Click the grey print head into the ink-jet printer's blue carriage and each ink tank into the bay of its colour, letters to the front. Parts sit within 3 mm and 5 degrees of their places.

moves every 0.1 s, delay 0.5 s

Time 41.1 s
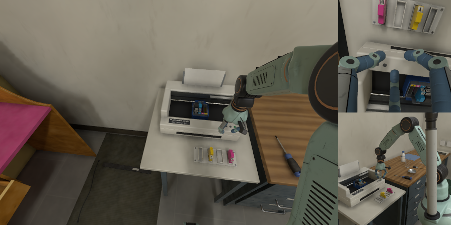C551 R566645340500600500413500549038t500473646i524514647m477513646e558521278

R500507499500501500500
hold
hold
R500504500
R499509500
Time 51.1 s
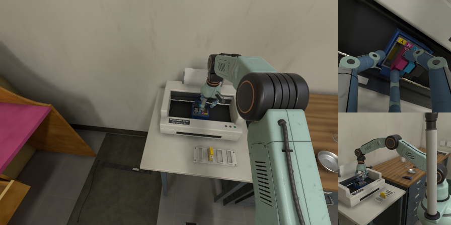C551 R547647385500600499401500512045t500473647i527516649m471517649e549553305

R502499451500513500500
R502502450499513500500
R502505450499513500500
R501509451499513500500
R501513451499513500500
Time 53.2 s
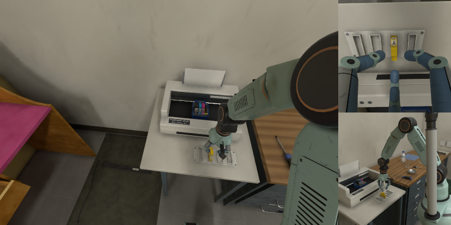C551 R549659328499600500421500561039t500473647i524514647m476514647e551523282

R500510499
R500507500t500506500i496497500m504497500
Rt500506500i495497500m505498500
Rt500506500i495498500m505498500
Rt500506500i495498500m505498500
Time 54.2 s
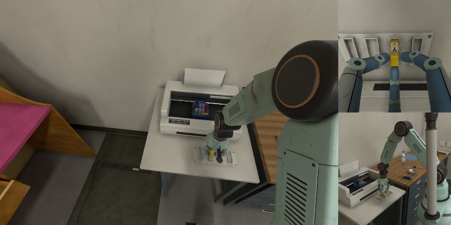C551 R549669328501600500420501560021t500483647i517510647m483510647e550529288

Rt500510495i488493494m509494494
Rt500508497i490494496m508495496
hold
R500497500
R500492500i492493495m507496496
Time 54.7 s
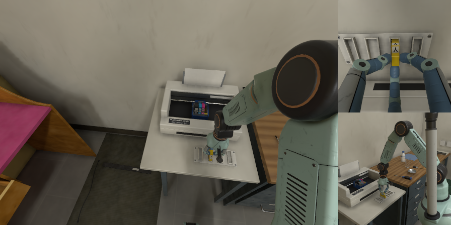C551 R549669328501600500420501560014t500487647i515509647m487508647e550529288

R500482501
R500473503
R500463508
R499457515
R499457524
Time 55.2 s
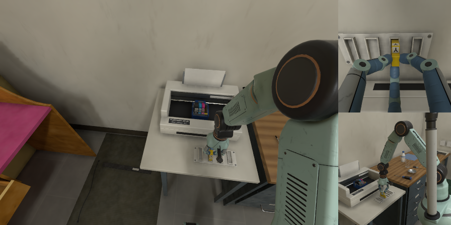C551 R549668328501600500420501560013t500488647i514509647m488507647e550528287

R500460531t500509496i490492495m508496496
R500466539499500501500t500509495i489492494m509495495
R499472545t500510495i488491493m510494495
R499479549
R499485550
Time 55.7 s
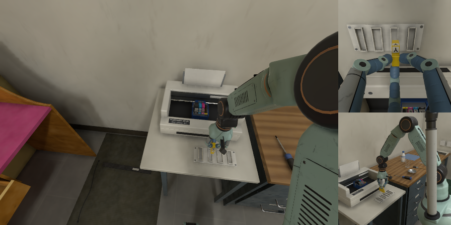C551 R549647335501600500420500560013t500488647i514509647m488507646e550520277

R499491551
R499497552
R499505550500500500500
R500512543
R500517530
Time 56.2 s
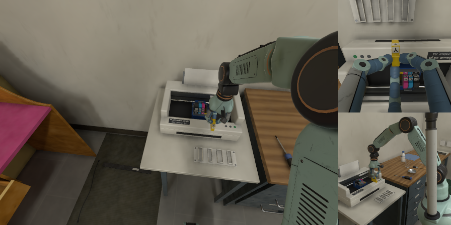C551 R548633356500600499420501560012t500488647i514509647m488507646e550526285

R500519518
R500515508
R500510503
hold
R500501500
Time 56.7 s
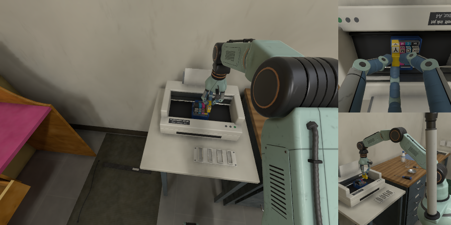C551 R548636382500600498420501561012t500488647i514509647m488507646e550546301

hold
hold
R500501500500499501500
R500503502
R501505503499500501500
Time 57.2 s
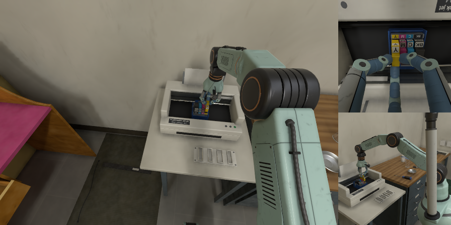C551 R548641384500600498420501560012t500488647i514509647m488507646e549550303

R500505502
R500505501
R500506500
R500506500
R500506500
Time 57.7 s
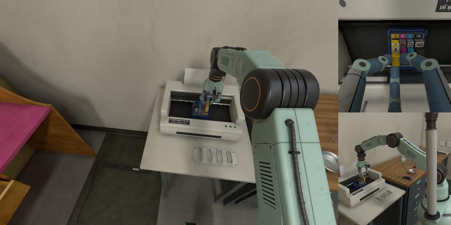C551 R548642385499600498420500560012t500488647i514509647m488507646e550551304

R500506500i489490493m509495495
R500506500
R500506499
hold
hold
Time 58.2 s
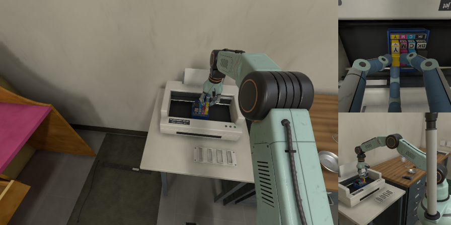C551 R548645385499600498420500560012t500488647i514509647m488507646e550553305

R500502500t500507497i491492495m507496497
R500501500t500503499i497497499m502499499
R500500500t500499500i501501500m499501500
R500498500
R499496500t500498500i502501500m498501500
R500493500500499500500t500496500i503501500m496502500
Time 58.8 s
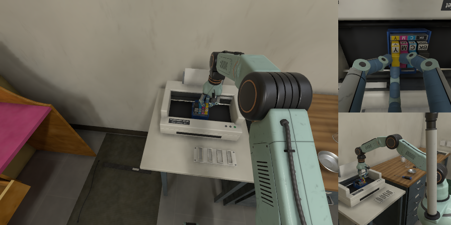C551 R548647385498600498420500560012t500488647i514508647m489507646e550553305

R501492500500496500500t500485499i511505499m490505500
R502492500500492500500t500488499i507504499
R502494500500486500500
R503495500500482501500
R504497500499480501500
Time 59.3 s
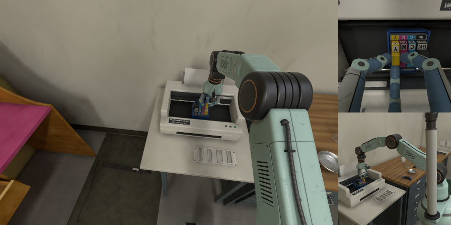C551 R548645385499600498420500560018t500484647i517510647m486509646e550553305

R504500499499480500500
R503503499499481500500
R503505500500482500500
R502508500500488500500
R501511500500495500500
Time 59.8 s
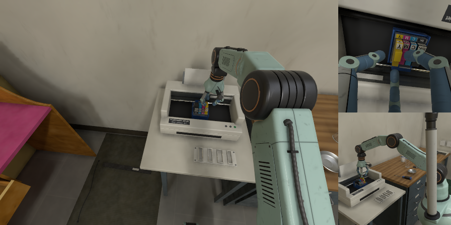C551 R550642385498600497406500533038t500473646i523514646m477513646e551552305

R500511500500499500500
R500511500
R500511499
R500512499
R500513499500500500500i501500501m500501501
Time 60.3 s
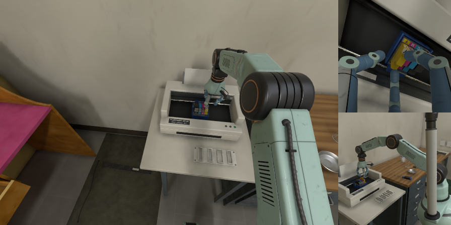C551 R551645385499600496401500511038t500473646i523514646m477513646e551554306

R500514499501500499500i502500502m500502501
R500512499501500499500i501500502m498502502
R500509499m497502503
R501510499500500499500m496503503
Ri501501502
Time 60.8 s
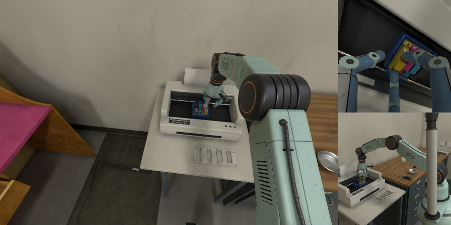C551 R550649385499600497401499511037t500473646i523513645m478512645e551556307

R500510500m496503503
Rm495503503
R500509500i502500502
R501506500m494504503
R501501500i503501502
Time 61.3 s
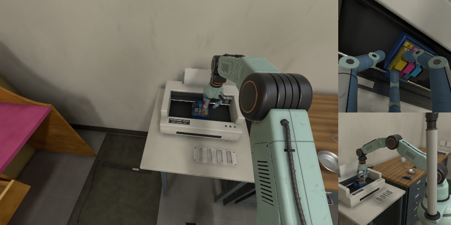C551 R550650385499600499401499511036t500473646i523513646m479512645e551554306

R500491500500501500500i503501502m493505503
R498481499500503500500t500497500i506502502m490506503
R496474498500507499500i503502499m496502500
R494474496500511499500t500495500i503502498m499500498
R492475495500514500500t500494500i504502498m499500498
R491477493500516500500
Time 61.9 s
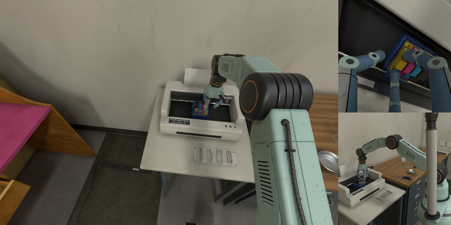C551 R550648385499600498401499511041t500473646i525514648m475515648e551553305

R491477494500517500500t500493500i506504500m494503499
R491477494500517500500
R491478494500516500500t500492500i507504500m493504500
R491480494500515500500t500495500i505503500
R494486496500511500500t500495500i505503500m495503500
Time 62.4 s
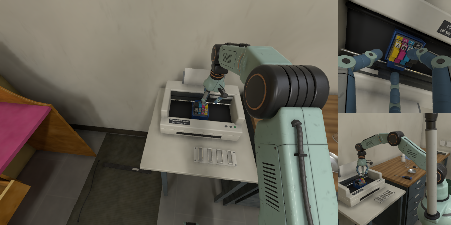C551 R547634382500600499406500535054t500465647i530517646m470518647e549545301

R497491497500507500500
R498496499
hold
hold
hold
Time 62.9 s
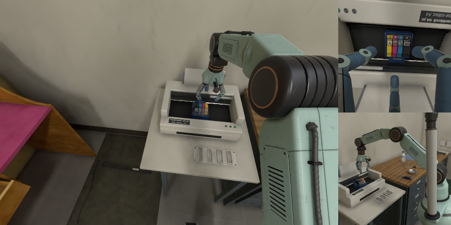C551 R543624379500600500418500558073t500456647i538522646m462522646e548539296

hold
hold
hold
hold
hold
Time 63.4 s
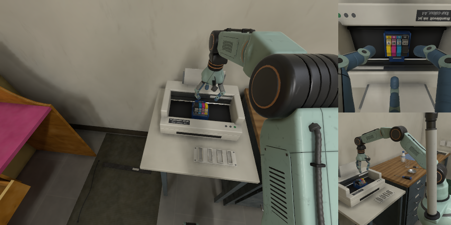C551 R542623379500600500419500559075t500455647i539523646m460523646e547538296

hold
hold
hold
hold
hold
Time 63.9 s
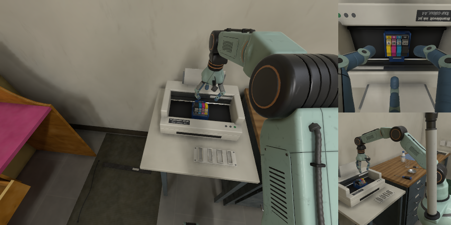C551 R542623379500600500419500559075t500455647i539523646m460523646e547538296

done
